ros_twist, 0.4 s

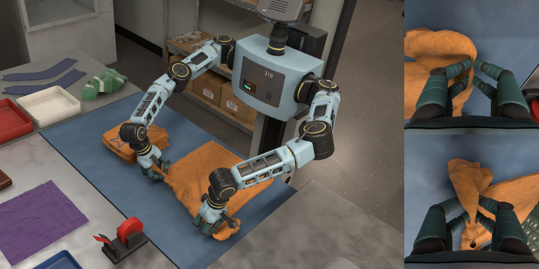R 546 -80 28, -37 17 -91, -93 0 38, 0, tips 18 -10 129, 19 6 128, -19 9 129, -19 -7 128. L 598 210 27, 3 -17 -99, 100 -1 3, 0, tips 19 8 128, 19 -5 127, -19 -7 129, -19 7 128. Base. Camera 1217 715 994, -59 -53 -60, -70 71 7

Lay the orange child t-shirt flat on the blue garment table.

right_twist: {linear: {x: 0.001, y: 0.002, z: -0.001}, angular: {x: -0.01, y: 0.01, z: 0.00}}
right_gripper: {position: 0.000}
right_thumb: {thumb_x: 0.000, thumb_y: 0.000, thumb_z: 0.000}
right_index: {index_x: 0.000, index_y: 0.000, index_z: 0.000}
right_middle: {middle_x: 0.000, middle_y: 0.000, middle_z: 0.000}
right_ring: {ring_x: 0.000, ring_y: 0.000, ring_z: 0.000}
left_twist: {linear: {x: 0.006, y: 0.000, z: -0.006}, angular: {x: 0.02, y: -0.03, z: 0.00}}
left_gripper: {position: 0.000}
left_thumb: {thumb_x: 0.000, thumb_y: 0.000, thumb_z: 0.000}
left_index: {index_x: 0.000, index_y: 0.000, index_z: 0.000}
left_middle: {middle_x: 0.000, middle_y: 0.000, middle_z: 0.000}
left_ring: {ring_x: 0.000, ring_y: 0.000, ring_z: 0.000}
cmd_vel: {linear: {x: 0.000, y: 0.000}, angular: {z: 0.000}}
